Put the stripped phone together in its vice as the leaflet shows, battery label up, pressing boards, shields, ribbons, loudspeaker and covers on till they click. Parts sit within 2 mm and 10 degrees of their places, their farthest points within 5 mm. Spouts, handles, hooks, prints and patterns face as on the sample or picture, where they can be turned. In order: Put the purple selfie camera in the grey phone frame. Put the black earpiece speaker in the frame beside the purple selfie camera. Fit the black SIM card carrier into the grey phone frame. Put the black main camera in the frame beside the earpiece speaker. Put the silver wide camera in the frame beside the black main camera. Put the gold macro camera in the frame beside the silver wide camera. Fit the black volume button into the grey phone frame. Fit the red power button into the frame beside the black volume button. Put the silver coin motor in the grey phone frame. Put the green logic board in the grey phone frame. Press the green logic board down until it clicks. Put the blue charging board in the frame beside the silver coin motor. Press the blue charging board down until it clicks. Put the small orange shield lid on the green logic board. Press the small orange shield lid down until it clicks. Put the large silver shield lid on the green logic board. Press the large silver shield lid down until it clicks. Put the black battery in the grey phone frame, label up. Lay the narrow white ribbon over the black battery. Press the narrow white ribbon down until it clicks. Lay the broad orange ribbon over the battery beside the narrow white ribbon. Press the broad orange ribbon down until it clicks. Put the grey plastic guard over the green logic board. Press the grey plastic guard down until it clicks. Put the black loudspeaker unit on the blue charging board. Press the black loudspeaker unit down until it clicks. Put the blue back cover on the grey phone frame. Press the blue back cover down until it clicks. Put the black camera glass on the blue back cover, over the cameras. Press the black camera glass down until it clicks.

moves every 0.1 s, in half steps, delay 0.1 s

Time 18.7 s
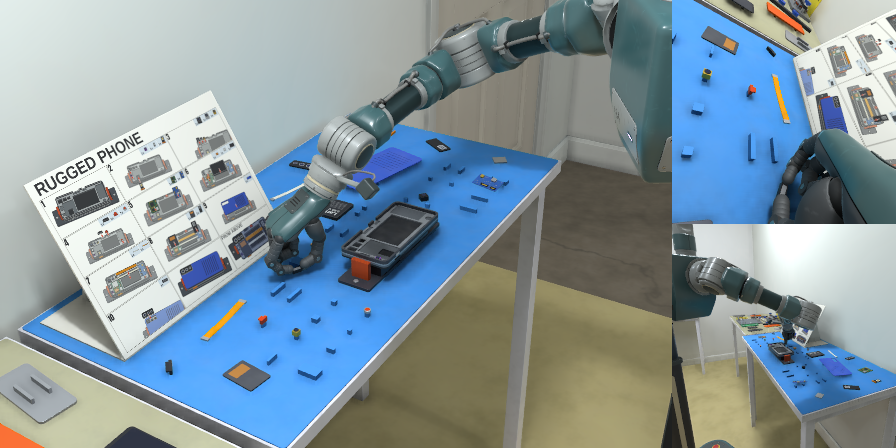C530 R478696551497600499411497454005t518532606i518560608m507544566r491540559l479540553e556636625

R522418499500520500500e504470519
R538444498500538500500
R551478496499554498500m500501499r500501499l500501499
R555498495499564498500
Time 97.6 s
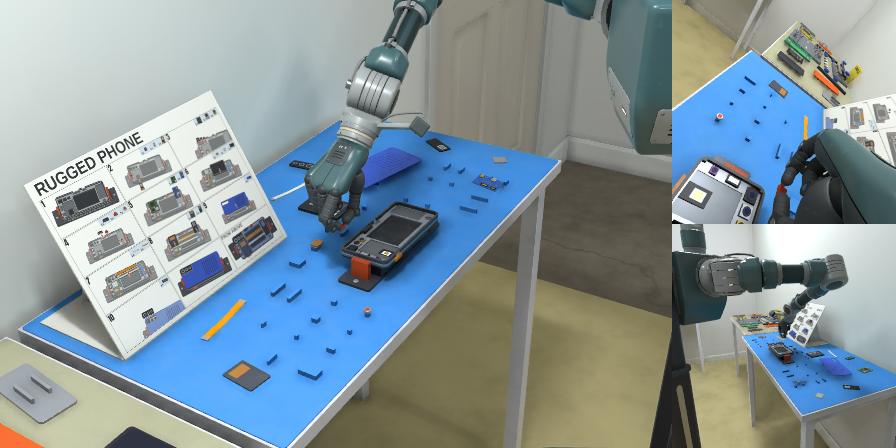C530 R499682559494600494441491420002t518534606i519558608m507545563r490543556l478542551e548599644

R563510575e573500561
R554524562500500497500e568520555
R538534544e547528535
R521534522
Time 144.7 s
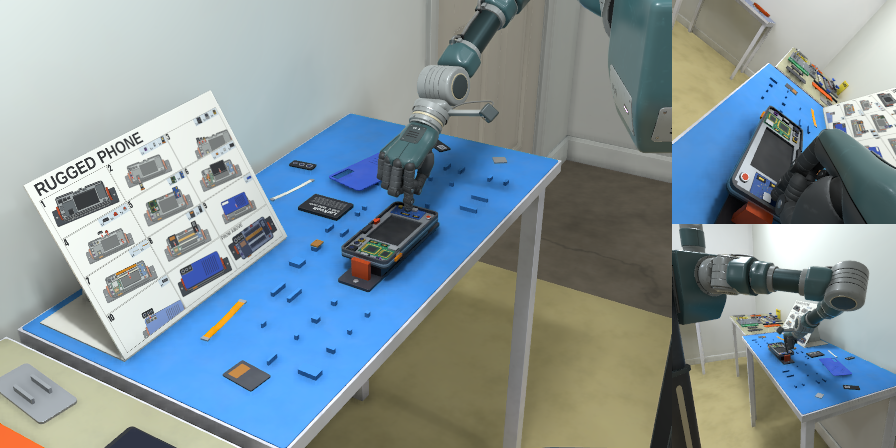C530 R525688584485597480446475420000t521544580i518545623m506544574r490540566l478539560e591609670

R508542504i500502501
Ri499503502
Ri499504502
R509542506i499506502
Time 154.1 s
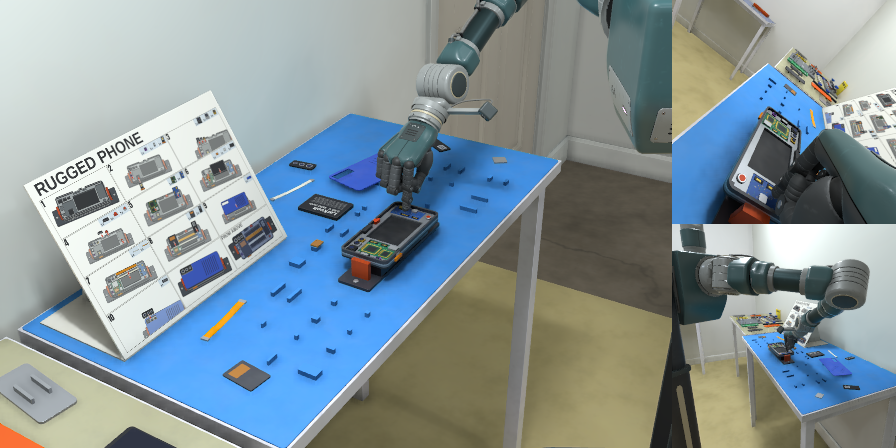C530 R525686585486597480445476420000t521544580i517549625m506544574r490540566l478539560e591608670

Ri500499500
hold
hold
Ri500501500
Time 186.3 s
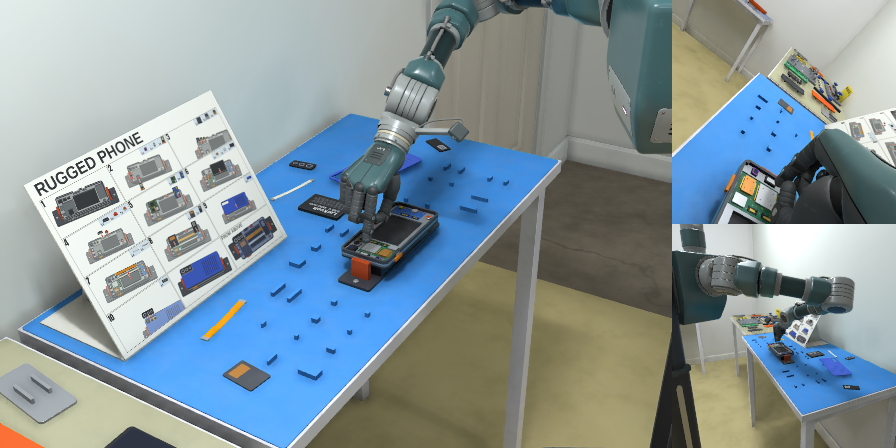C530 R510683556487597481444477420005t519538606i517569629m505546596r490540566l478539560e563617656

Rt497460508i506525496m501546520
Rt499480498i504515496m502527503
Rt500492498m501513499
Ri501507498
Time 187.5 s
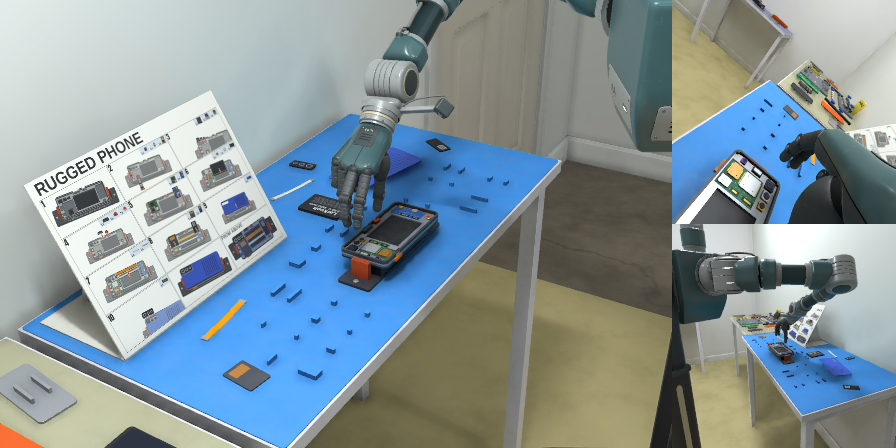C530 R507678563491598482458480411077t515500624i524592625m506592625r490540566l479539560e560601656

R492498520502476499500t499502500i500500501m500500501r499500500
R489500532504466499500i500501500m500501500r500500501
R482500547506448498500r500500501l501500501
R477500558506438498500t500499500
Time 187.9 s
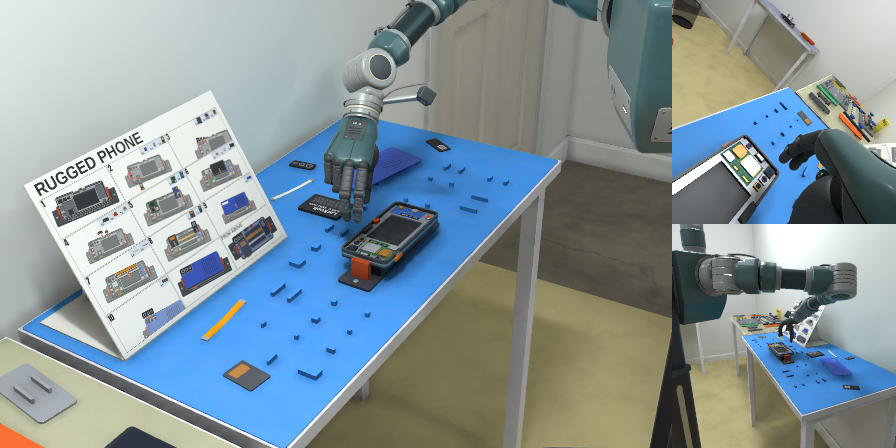C530 R505678570495599484479484404073t515503625i524591626m506591625r490540566l478540559e562606657

R475500562507434500500
R475500562508434501500
R477500561508434501500e455496461
R477500561510434503500
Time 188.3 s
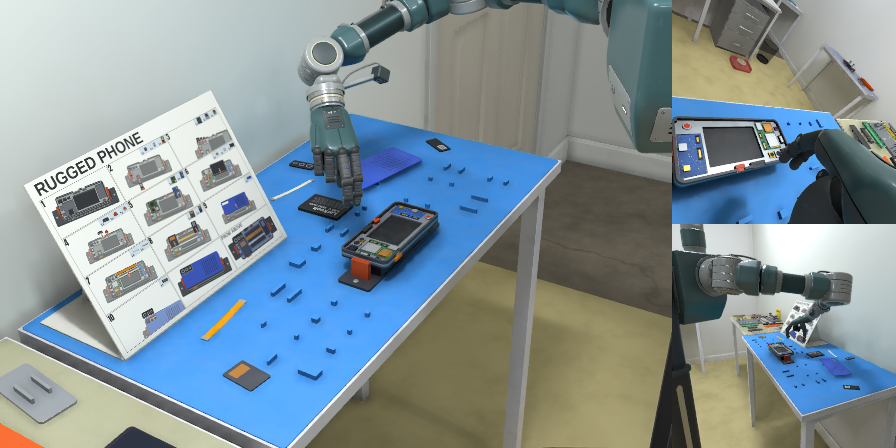C530 R499677583502599488525488404074t515502625i524591625m506592625r490540567l479539560e557612652

R476500563511434505500
R476504563511434505500
R475506564509434506500e456490448
R477526558509442506500e463496450
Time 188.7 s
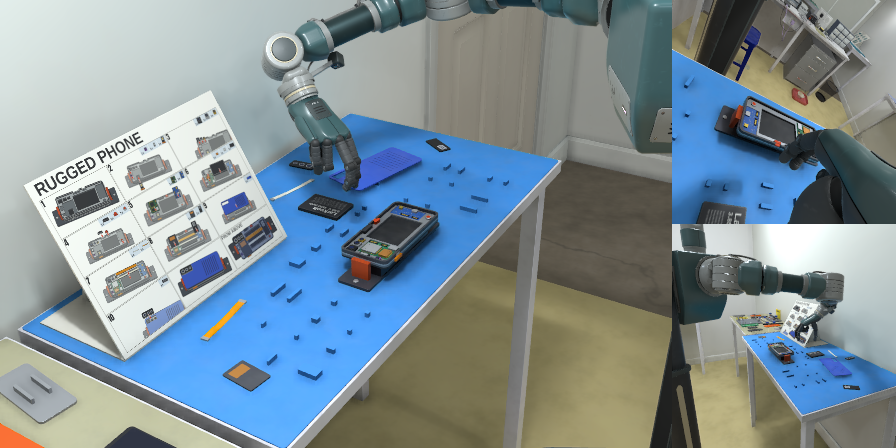C530 R494678597502600495567495426074t515502625i524591625m506592625r490540567l479539560e548612643

R483556549506458505500e472512456
R490574534507474503500
R494568519
R499548506
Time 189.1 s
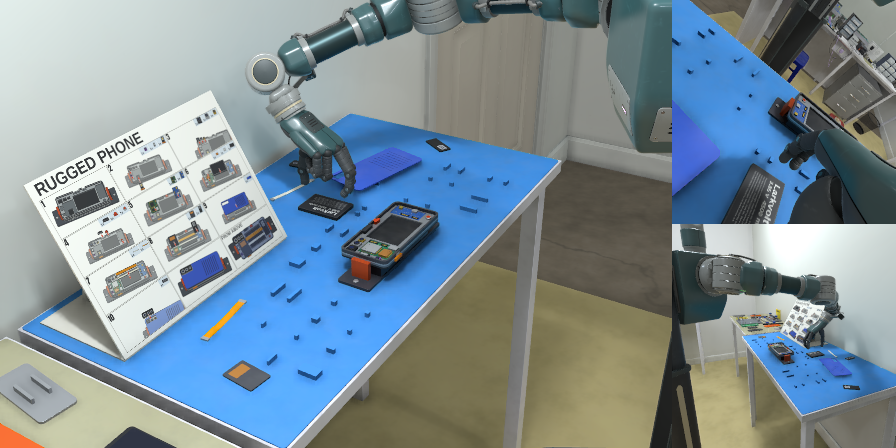C530 R490689606501600499584499446074t515502625i524591625m506592625r490540567l479539560e541614634

R501522502
R500504500501500502500
hold
hold
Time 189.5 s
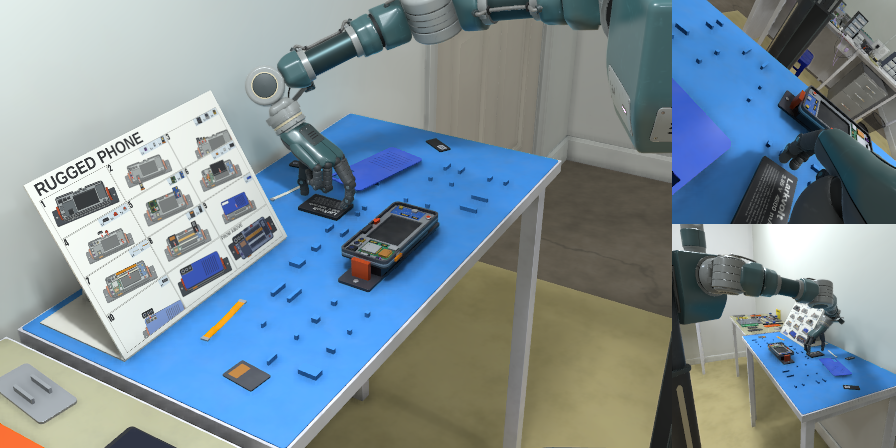C530 R490693607500600500584500446074t515502625i524591625m506592625r490540567l479539560e540618631

hold
R503506498
R505512497501500502500
R505516497
R503516498
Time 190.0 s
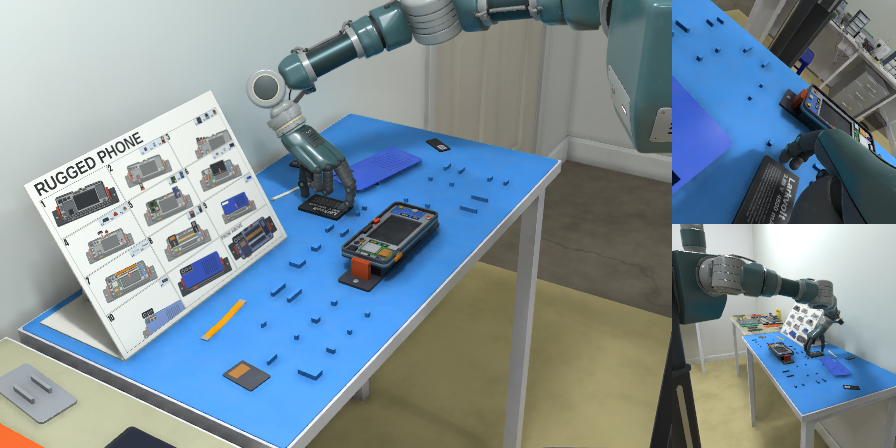C530 R490695607500600500584500446074t515502625i524591625m506592625r490540567l479539560e541618632

R502512499
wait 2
Rt500502499i500496500m500497500
Rt500504500i500494500m500495500
Rt500505500i500494500m500495500
Rt500507500i500494500m500495500
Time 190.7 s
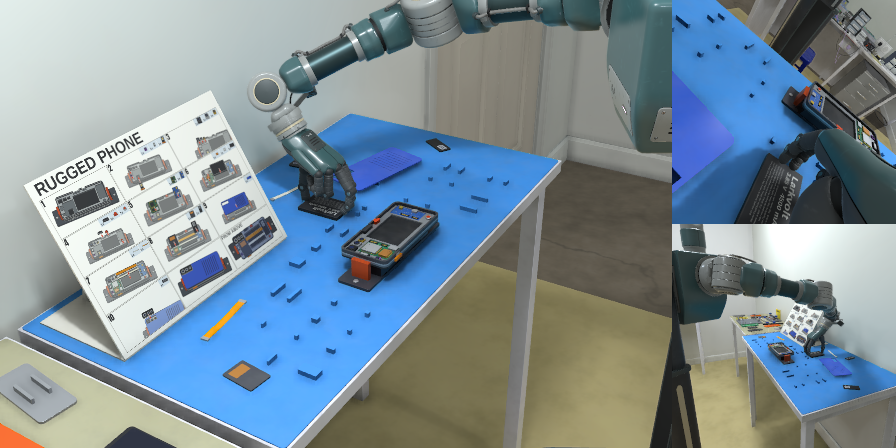C530 R490696607499600500584500446072t515502624i524589625m506590625r490540567l479539560e541619631

Rt500506500i500494500m500495500
Rt500506500i500494500m500495500
Rt500501500i500499500m500500501
Rt501508500i500496500m500497500r500500499l500500499
Rt501515500i499493500m500494500r500500497l500500497
Rt501520499i499490500m500491499
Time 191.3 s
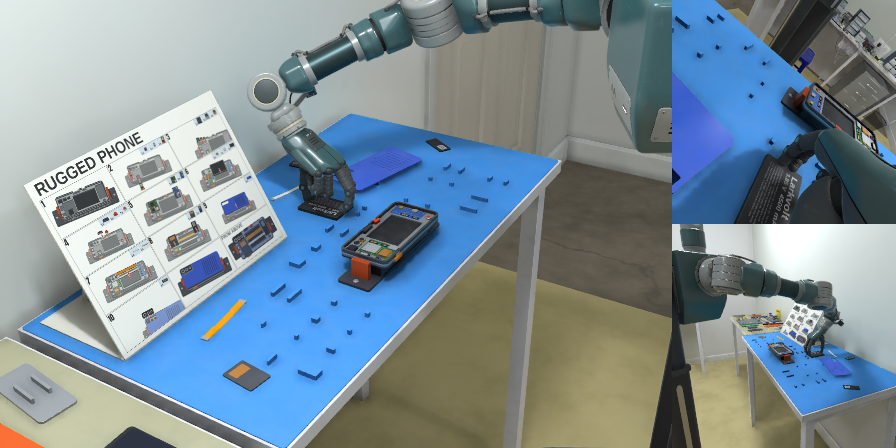C530 R490696607500600500584500446066t515506624i524586625m507588625r490540566l479539559e540619631

Rr500500497l501500497
Rr500500497
Rr500500497l501500498
Rr500500497l500500498
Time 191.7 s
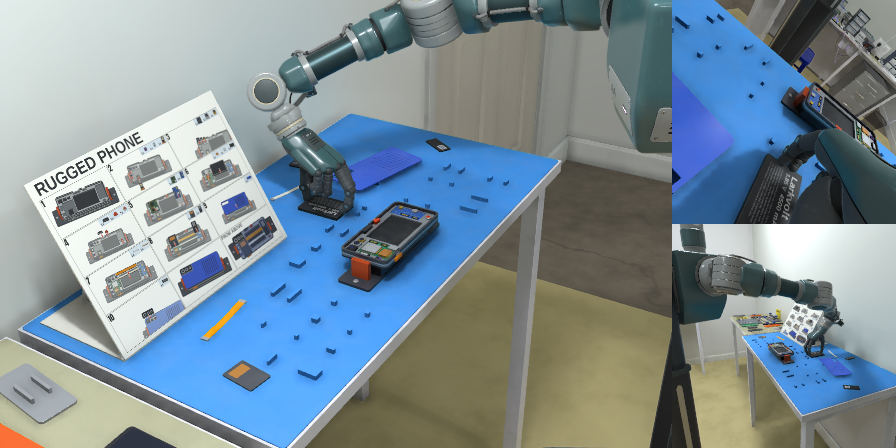C530 R490696607500600500584500446066t514506624i524586625m507588625r490540562l479540556e540619631

hold
R502502499r500501497l500500498
R502478496
R503446493500502500500r500501498l500501498
R508418487500508500500e514450534
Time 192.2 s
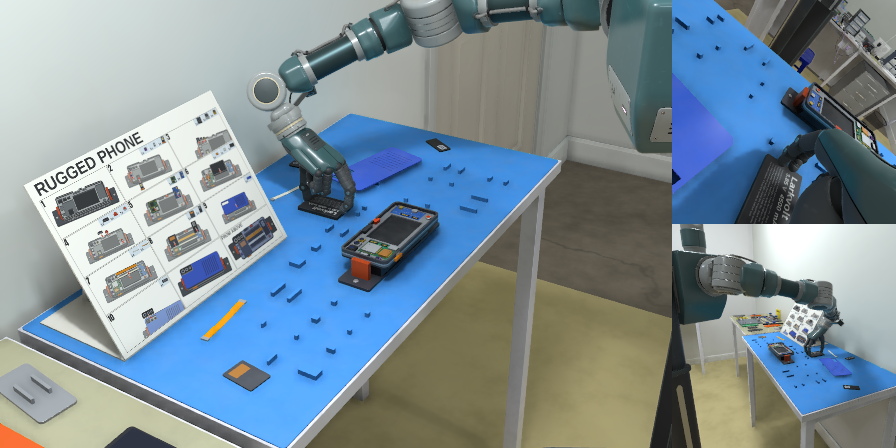C530 R490695607500600500584500446066t514506624i524585625m507588625r490540558l479540553e541618632

R517414478500520500500r500501498e521448544
R529438465499540498500e536464555
R538472453497556500500r499501499l500501499e548482561
R542492448499564498500
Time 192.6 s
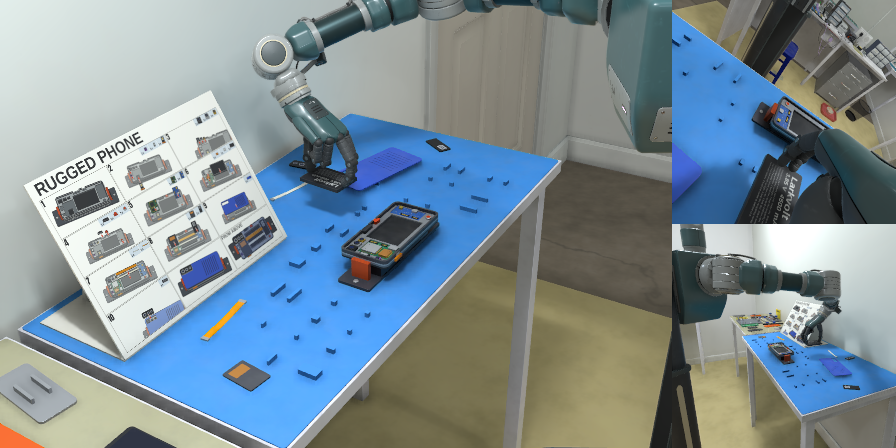C530 R493679602500600500575500434066t514506624i524585625m507588625r490541557l479541552e545609641

R541498447500568500500
R541502447500568500500r500502499
R542502448498568501500e556492548
R542502448500568500500e550486540
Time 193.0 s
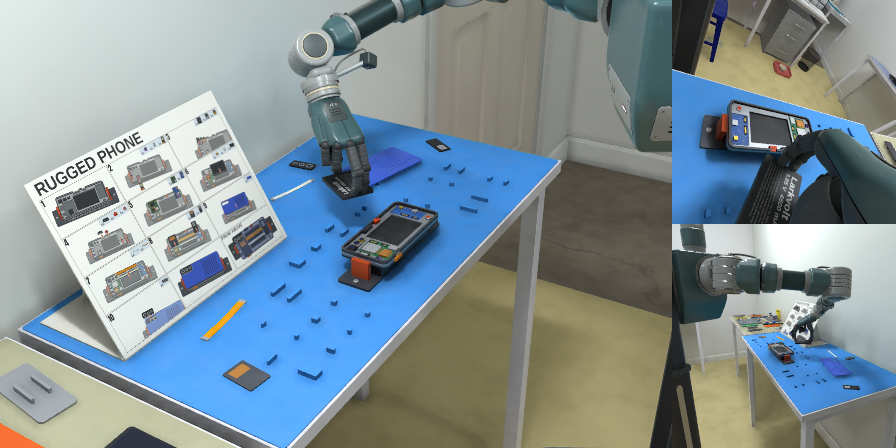C530 R502678592500600500536500407066t514506624i524585625m507588625r490542556l478542551e557608653

R542502448500568500500e542480532
R541502447500566500500e536476526
R541502447500566500500e522466517
R535502453498558501500e509460506
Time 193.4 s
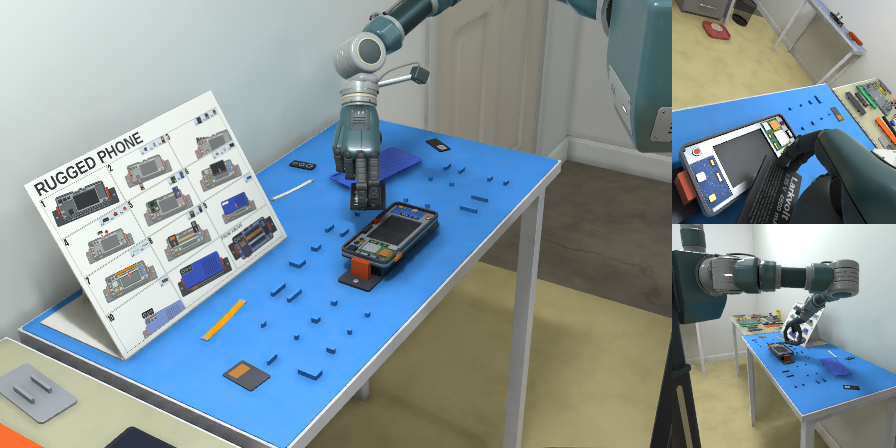C530 R510678581500600500488500401065t514506624i524585625m507588625r490543555l478542551e566604659

R533504460498548501500e500474500
R531508464500542500500e502512503
R524524468500532500500
R518540477500520500500
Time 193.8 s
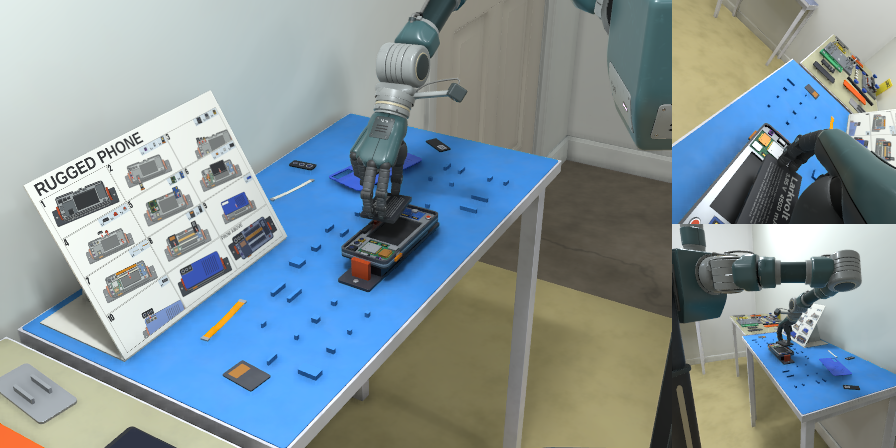C530 R517679572499600499453499412065t514506624i524585625m507588625r490543555l478542551e567600660

R510530486500510500500
hold
hold
R502500499
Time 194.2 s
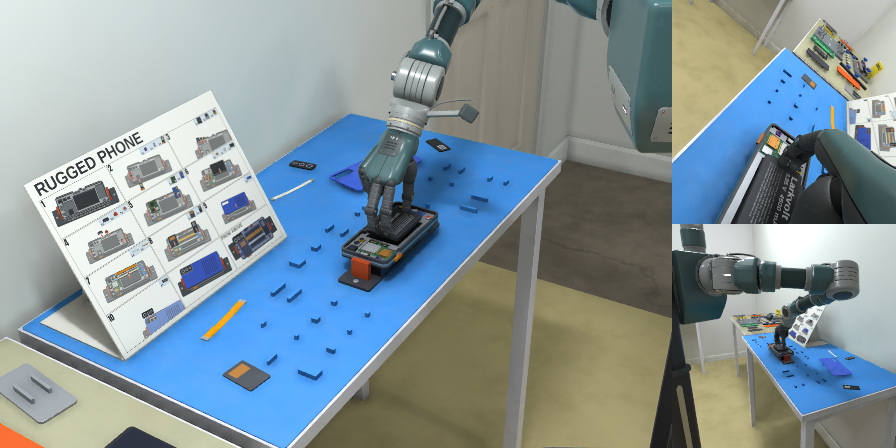C530 R519684569499600499445499417065t514506624i524585625m507588625r490543555l478542551e565605659

R502502499
R502508499500502500500
R502514499
R503514498
R503512498
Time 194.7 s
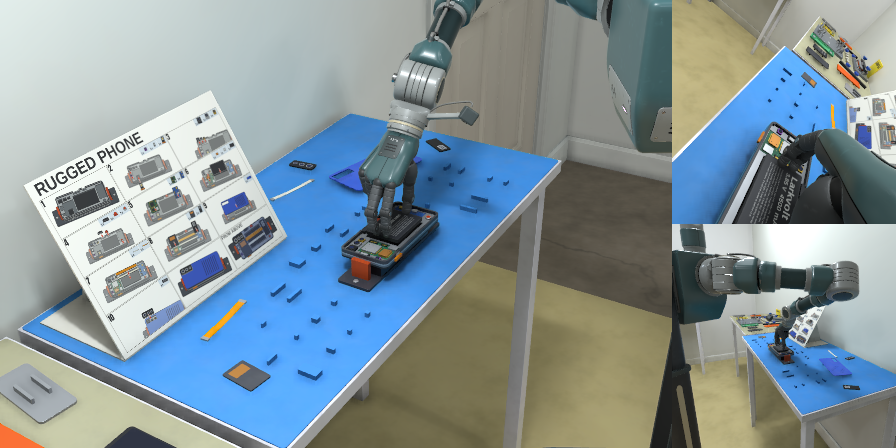C530 R519685569499600499444499417065t514506624i524585625m507588625r490543555l478542551e566606659

R500508497
R500508497
hold
hold
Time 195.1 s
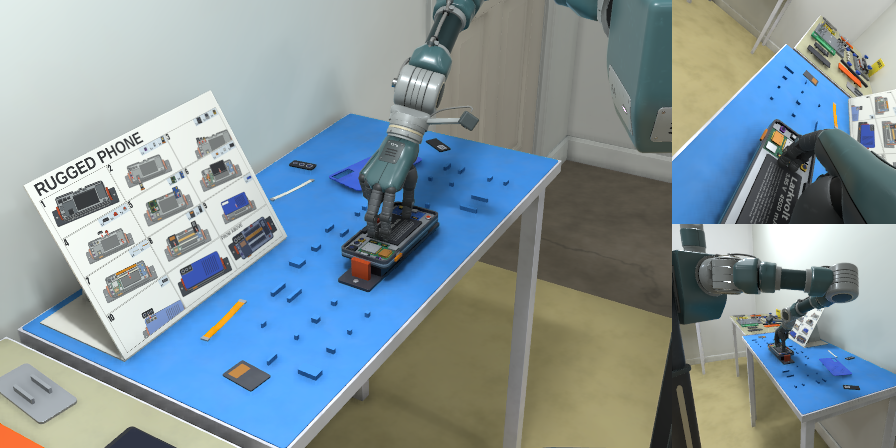C530 R519687569499600499444499417065t514506624i524585625m507588625r490543555l478542551e565607659

R502502499
Rt502514500i499494500m500494500r500499502l500499501
Rt501503500i500502500m499500500r500498506l501498505
Rt501495500i500507500m500504500r500499506
Rt501494500i500508500m500505500r500498507
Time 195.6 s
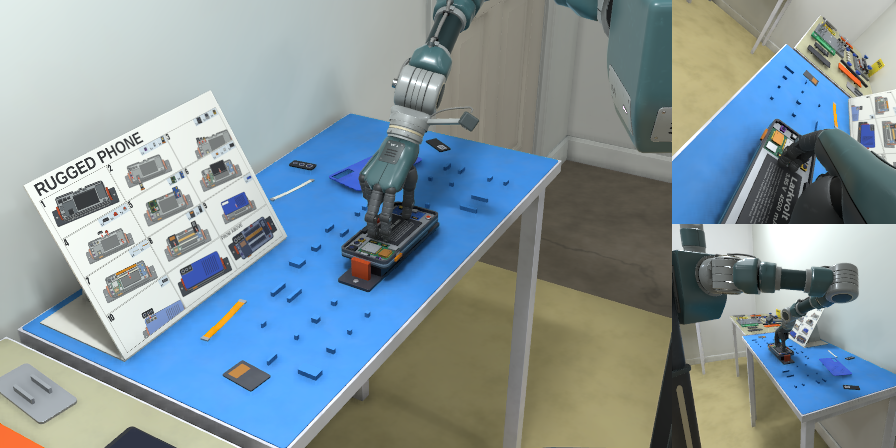C530 R520687569499600499444498417066t514506624i524586625m507589625r490542558l478540553e565607659

Rt501493500m500506500r500499505l500500502
Rt501495500r500499503l500500502
Rt501495500r500500502
Ri500504499m500499500l500500502
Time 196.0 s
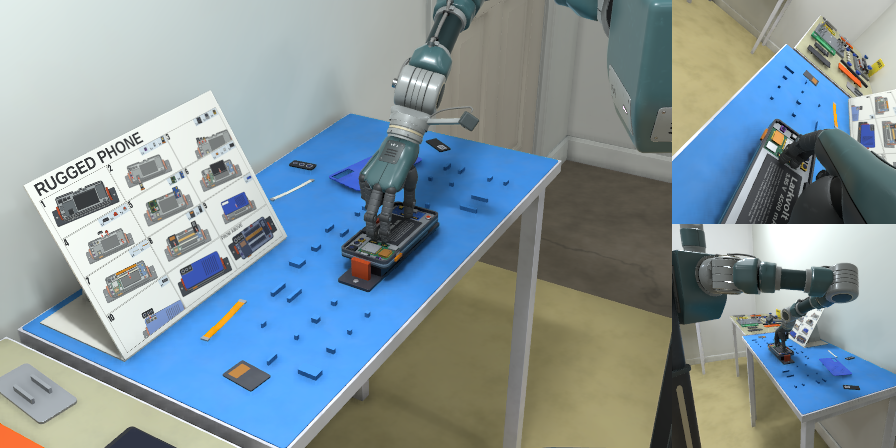C530 R519687569499600499444498417075t515502625i524590626m506594625r490540565l478539557e565607659

Rt501494499i500505499
R502500499i500506499
R502486499l501500501
R503474498i500506500
R502478496t499500500i500499500
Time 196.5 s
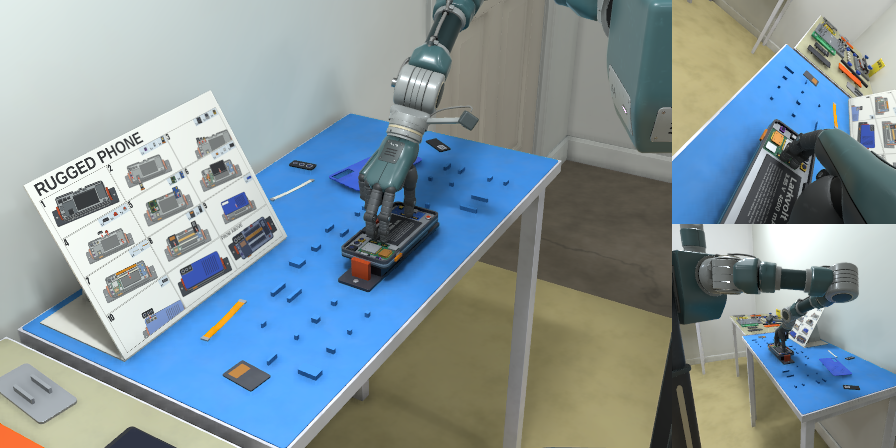C530 R519686569499600499444499417080t516499624i524595625m506593625r490540566l478539559e565607659

Rt499503500
hold
R502500499
hold
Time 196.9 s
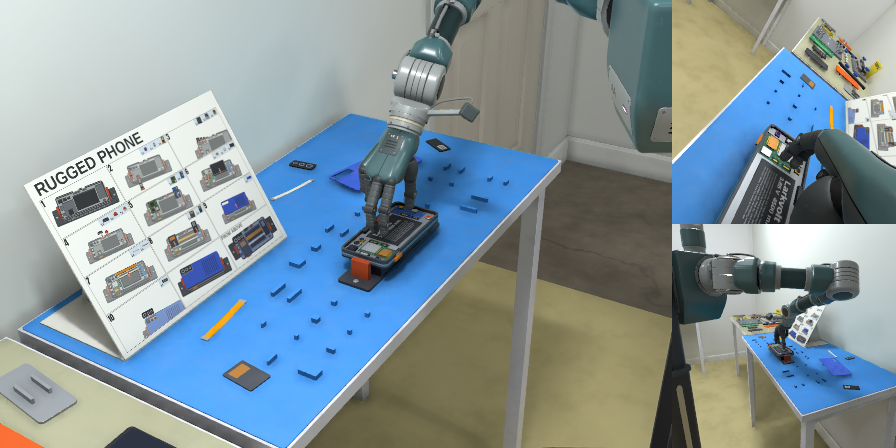C530 R520683569499600499444499417079t515500624i523594625m506593625r490540566l479539559e566606659

B498508500
B495522500
B492538500
B490550500
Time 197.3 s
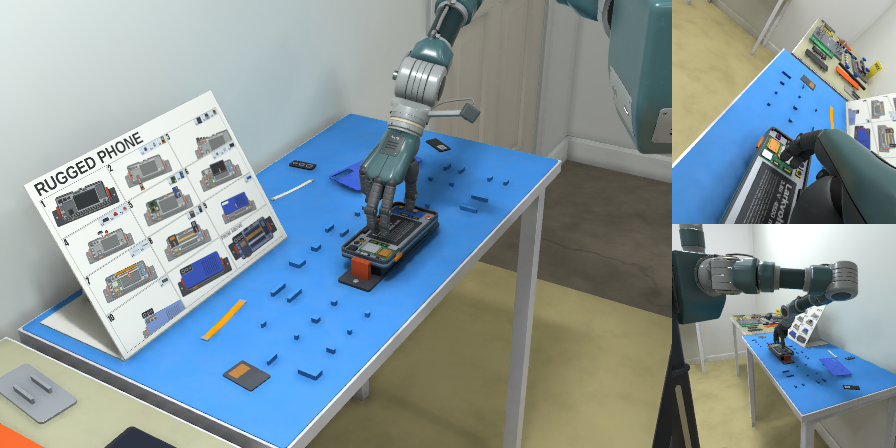C530 R520683567499600498444498417078t515500624i523594625m506593625r490540566l479539559e567606656

B489557500
B488557500
B489552500
B491543500
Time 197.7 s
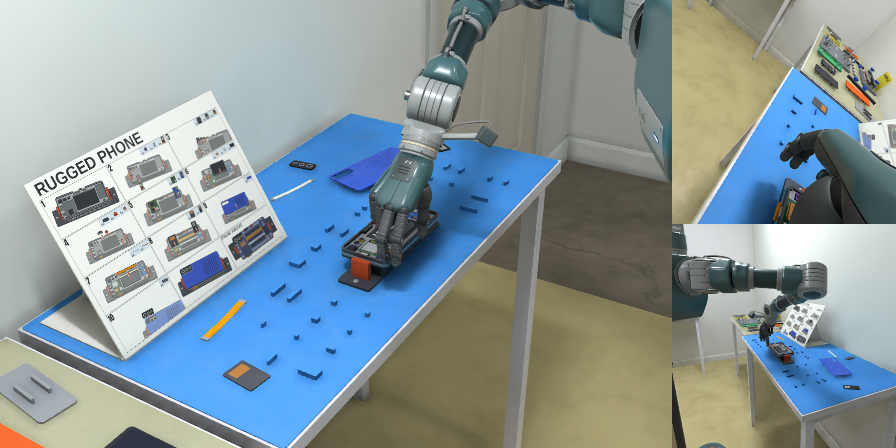C530 R523683542499600499444499417078t515500624i523594625m506593625r490540566l479539559e570606633

B494530500
B497515500
hold
hold
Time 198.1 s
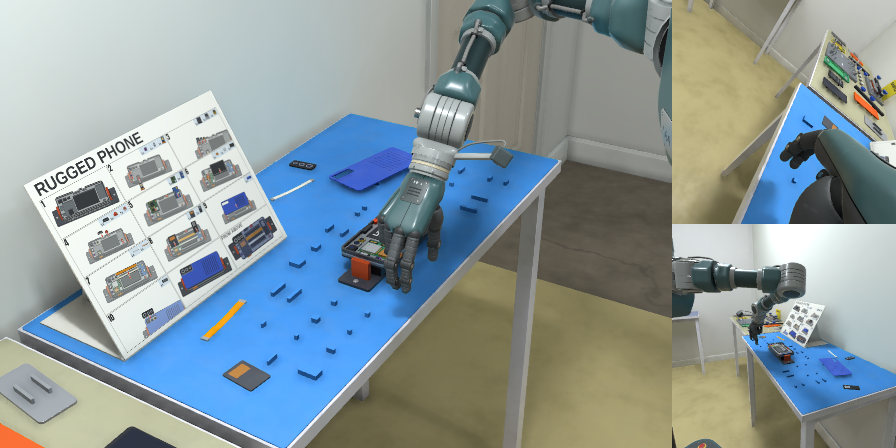C530 R526683528499600499444499417078t515500624i523594625m506593625r490540566l479539559e572605619

hold
hold
hold
hold
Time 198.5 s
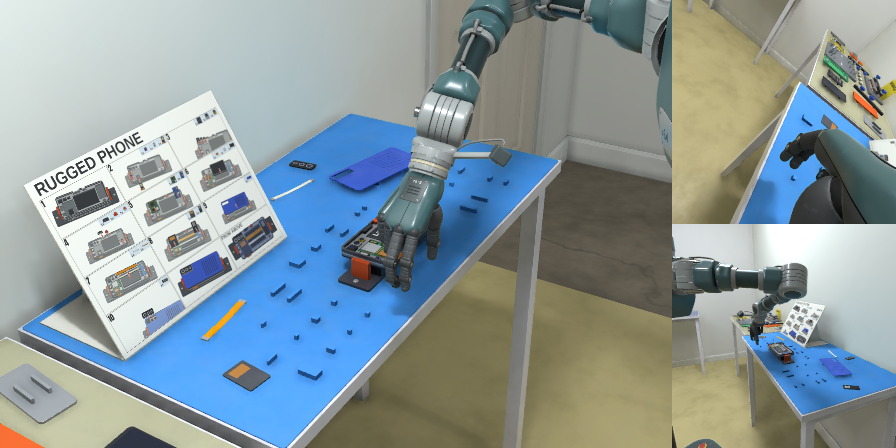C530 R525683529499600499444499417078t515500624i523594625m506593625r490540566l479539559e572605620

Rt500498501i499502501m499491499
Rt500494500i496507500m499473489
Rt500491499i493510499m499456468
Rt500491498i493509498m501463455
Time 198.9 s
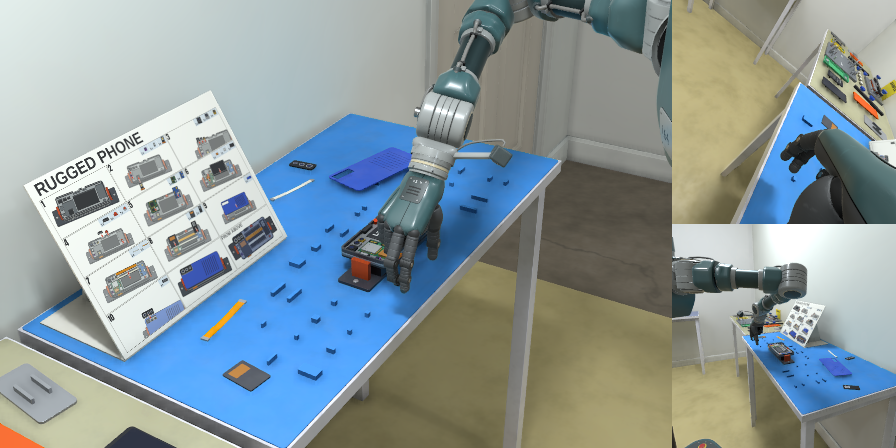C530 R525683529499600499444499417076t515497625i522597626m505580622r490540566l479539559e572605619

Rt500493499m501481464
hold
Rm500499494
hold
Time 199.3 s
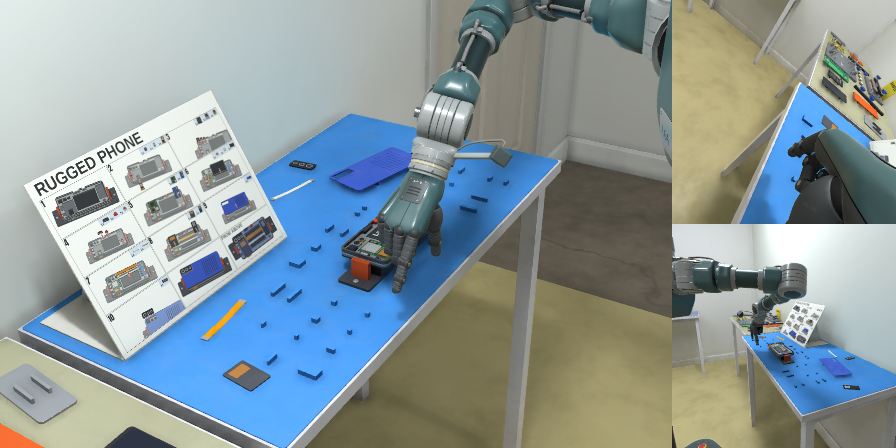C530 R526683529499600499444499417072t515488623i515606624m506544576r490540566l479539559e572606619

R500494503500502500500t500504501i500496501
R492476520500506500500t500509502i500491502
R483464542501516502500t500512501i500486501
R470472568500532500500t500512499i500486495
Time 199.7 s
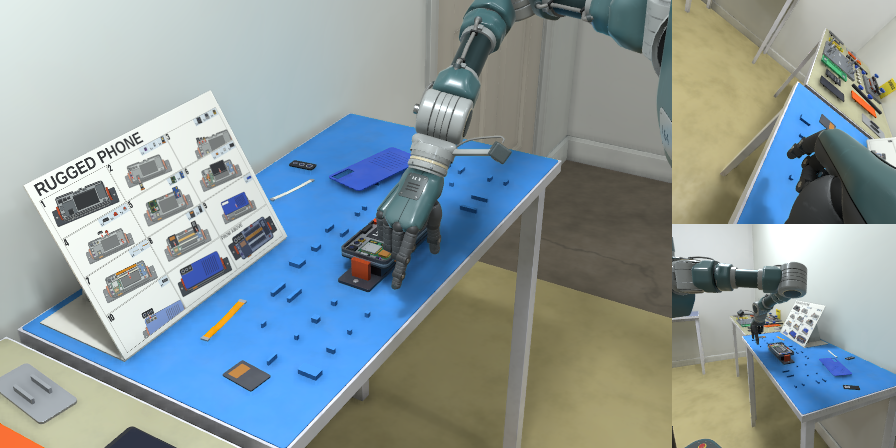C530 R525681531499600499443499418065t515492624i515601625m506543574r490540566l479539559e573604620

R461488586500546500500t500510495i500488491
R458498596498554501500t500510489i501489484
R459502595500556503500t501511484i501489487
R459502595501556502500t501510487i501490492
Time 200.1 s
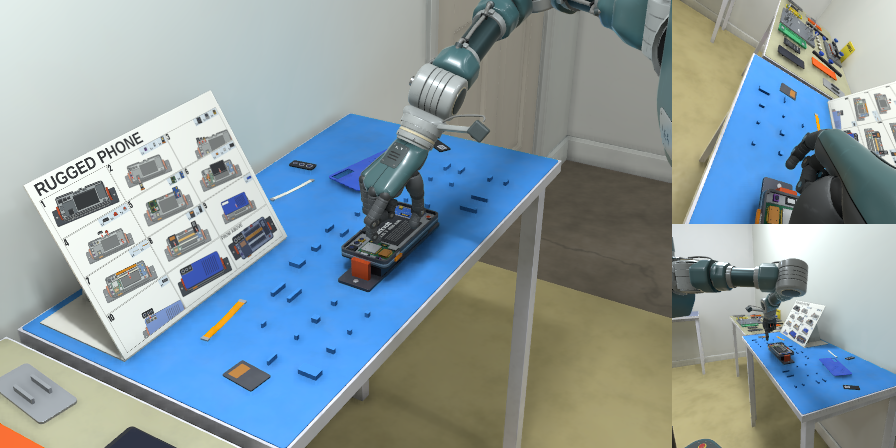C530 R517677548498600498421498439040t515508619i516582615m506543574r490540566l479539559e585604626

R458502596501554502500t501512492i501490498e531496513
R458502596501554502500t501511497i502489500
R458502596501554502500t501511499i501489500
R458502596501554502500i501495500
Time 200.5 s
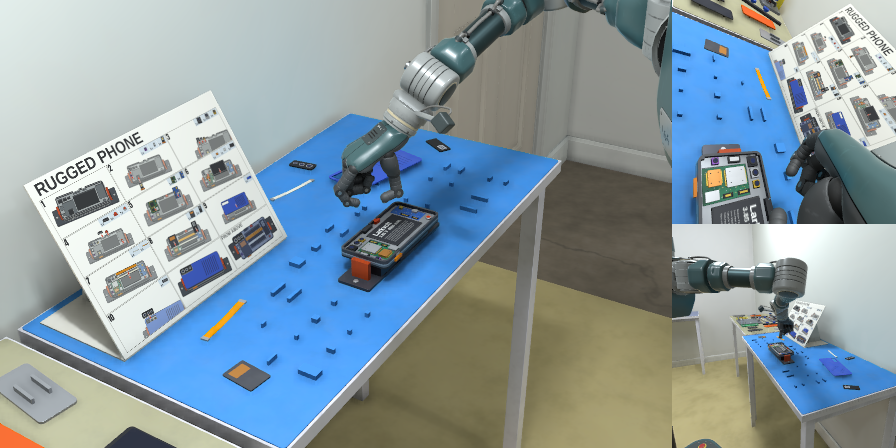C530 R507677569497600499403497475019t517522606i517568608m506543574r490540566l479539559e591604629

R456500594502556503500t500505500i500496500
R458500593502556503500t500505500
R458500593501554502500t500498499i501495498m500500499r500500499
R456500594501554502500t500496500i500499500m500501500r500500499e474498491
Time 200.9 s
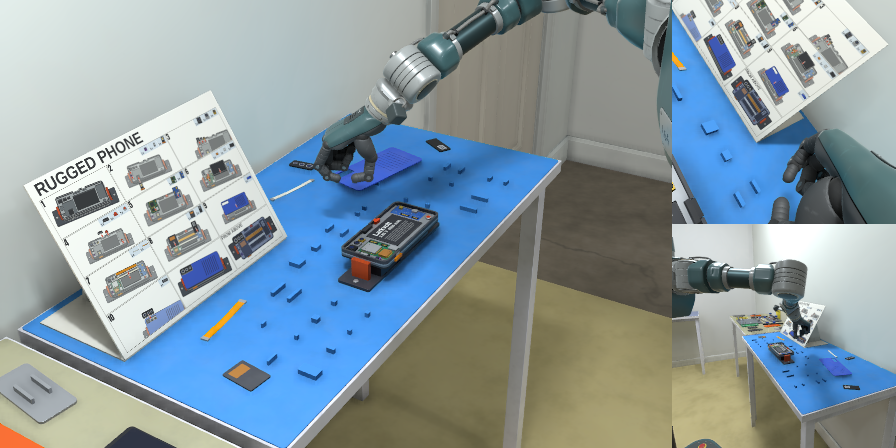C530 R498677589496600500401496516007t517531606i518562608m506543574r490540566l479539559e592605629

R456502594503554500500t500502500m500500501r499500500e468494489
R456500594504554502500t501506498i501495498m500500499r500500499l500500499
R458506593504554502500t500499500i500501500m500500499l500499500
R460518589503550500500t500501501m500500501r500500501
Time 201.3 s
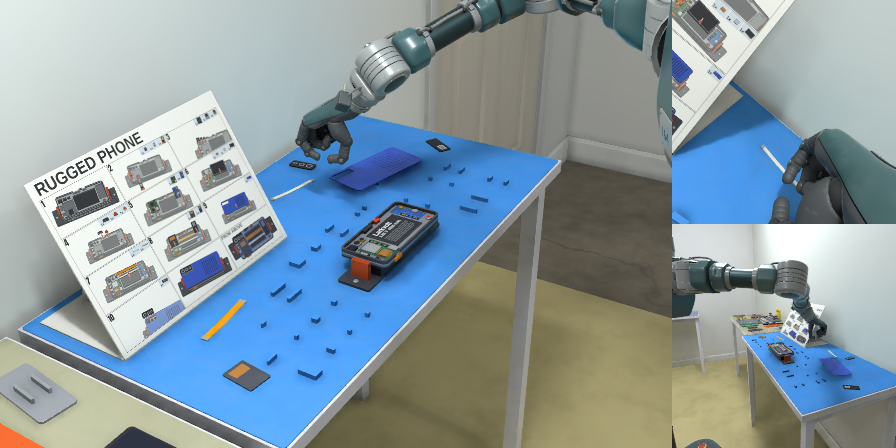C530 R488677610495600502415495553004t517532606i518559607m506543574r490540566l479539559e586605627

R465538579503542500500m500500501r500500501l500500501
R474566557501528502500t500502500
R485584535501512502500t500501500
R492582520e473534480
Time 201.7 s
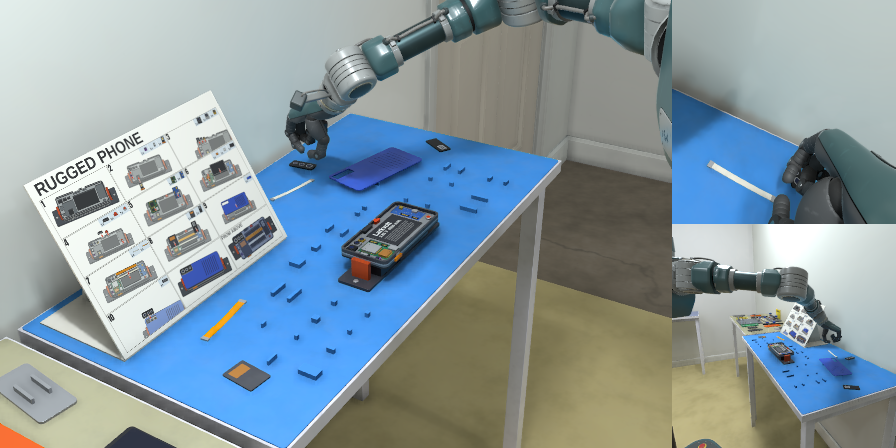C530 R480685627496600504435495576004t517533606i518561608m506543574r490540566l479539560e576609622

R497564510503500500500e477522482
R500534503
hold
hold
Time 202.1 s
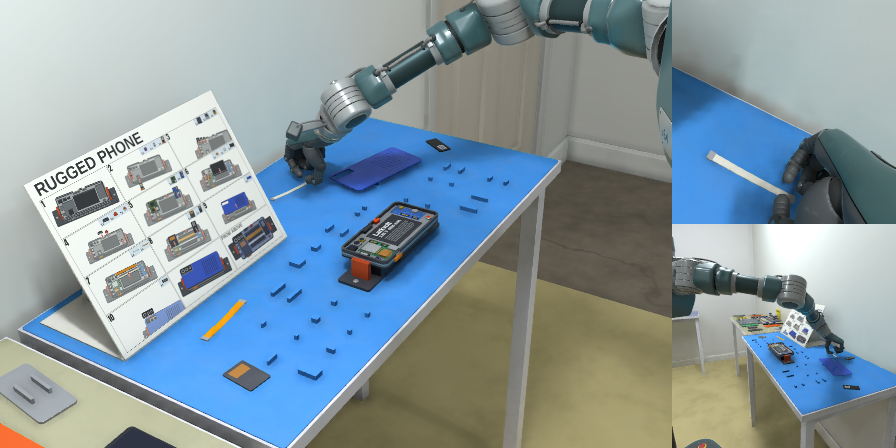C530 R479699630496600504436494577004t517533606i518561608m506543574r490540566l479539560e572614618

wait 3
R502498499
hold
hold
R497506500500500503500
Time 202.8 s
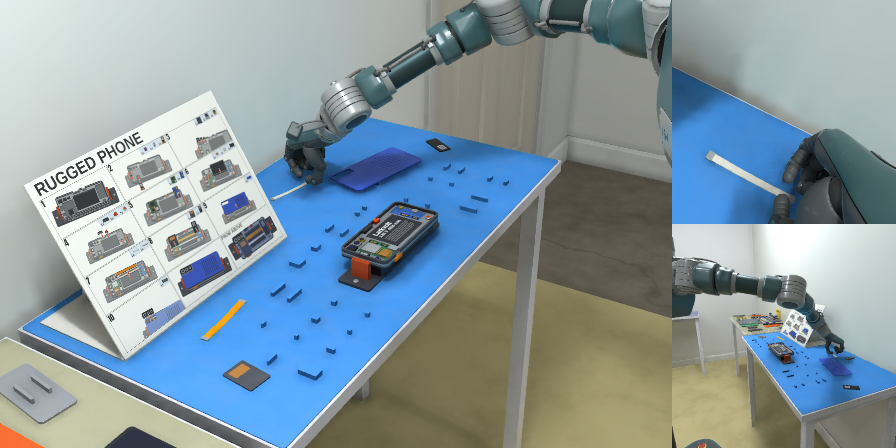C530 R479699630496600505436494577004t517533606i518561608m506543574r490540566l479539560e572614618

R494512502501500504500
R497518502
R500516500
R502510499
